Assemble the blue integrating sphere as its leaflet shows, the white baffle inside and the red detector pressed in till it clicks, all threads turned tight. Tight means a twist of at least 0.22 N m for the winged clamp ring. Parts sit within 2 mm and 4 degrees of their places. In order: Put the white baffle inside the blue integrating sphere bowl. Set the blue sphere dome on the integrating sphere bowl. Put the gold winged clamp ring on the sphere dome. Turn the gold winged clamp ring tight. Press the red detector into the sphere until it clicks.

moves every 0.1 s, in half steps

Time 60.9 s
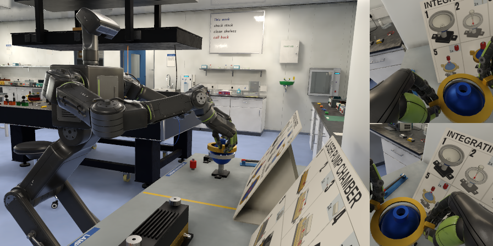C509 R538559511503592539600499494005t514537624i521558625m504558625r487553622l472555609e450526449 L541558544499593464400501505007t515465624i521444626m504443626r487450622l473448609e491539631

R498512500 L498514500t500491498m500503499
R498508500 L498508500t500490497i500506498
R498508500 L498506500
R498508498 L498506500t500492498
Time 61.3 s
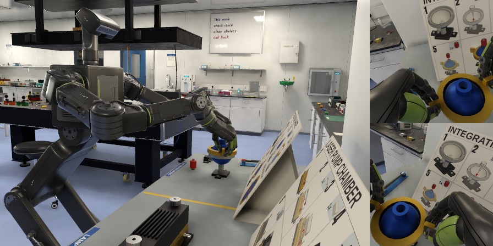C509 R538562511503592539600499494005t514537624i521558625m504558625r487553622l472555609e450527449 L541561544499593464400501505006t515464624i521444626m504443626r487450622l473448609e491541631

R498506498 L498506500i499505499
R498502500 L498504500t500493498
L498500500t500493498i500504499m501502499
Lt500494498i500503499
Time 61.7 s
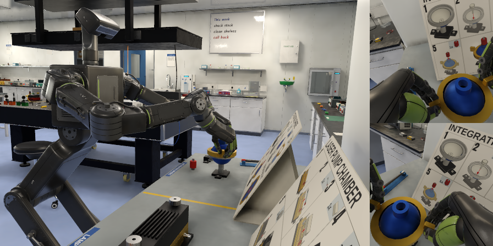C509 R538563511503592539600499494005t514537624i521557625m504558625r487553622l472555609e449528449 L541562544499593464400501505006t515465625i521444626m504444626r487450622l473448609e490541631

Lt499496499m500501500
Li500502499
R490498500500512500500 L506500499502512500500
R480500502500528500500 L516500499502528500500
R477500505500536500500 L520500498500536500500t500496499
